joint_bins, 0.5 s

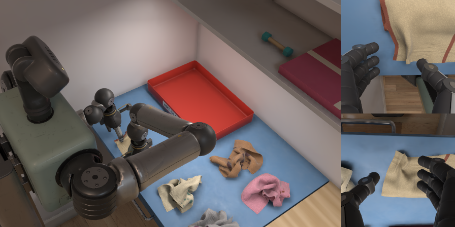R joints 83 3 -110 105 -70 -15 97, 369 51 61, 4 4 -100, -7 100 4, 61, tips 0 -40 145, 23 39 147, 0 39 147, -23 39 147. L joints -14 14 -10 129 32 -106 65, 383 261 58, 14 0 -99, -14 -99 -3, 61, tips 0 40 145, 23 -38 147, 0 -38 147, -23 -38 147. Torso joints 801. Base. Camera -92 -763 1349, 41 55 -73, 81 -59 1

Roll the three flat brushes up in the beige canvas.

138 130 125 118 132 147 55 129 128 128 128 128 128 128 128 128 128 128 128 128 143 120 137 119 112 120 68 128 128 128 128 128 128 128 128 128 128 128 128 128 128 128 128 128
